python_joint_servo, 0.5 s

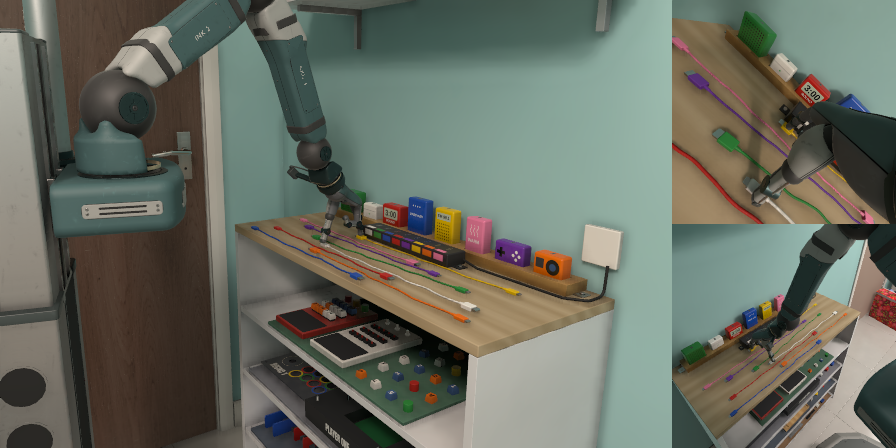R joints -27 45 114 -15 7, 531 257 20, -5 6 -100, 94 35 -2, 71, tips 15 -12 123, 16 104 123, 6 44 74. Torso joints 712. Base. Camera 90 -1000 376, 31 92 -24, 95 -32 1
arm.servo_j([-0.464, 0.789, 1.996, -0.269, 0.128])
arm.gripper.move(0.071)
arm.move_thumb(0.015, -0.012, 0.123)
arm.move_index(0.016, 0.104, 0.123)
arm.move_middle(0.006, 0.044, 0.074)
torso.move(0.712)
base.move(0.000, 0.000, 0.000)

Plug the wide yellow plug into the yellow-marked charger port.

arm.servo_j([-0.465, 0.792, 1.992, -0.259, 0.128])
arm.gripper.move(0.064)
arm.move_index(0.016, 0.090, 0.127)
arm.move_middle(0.006, 0.043, 0.074)
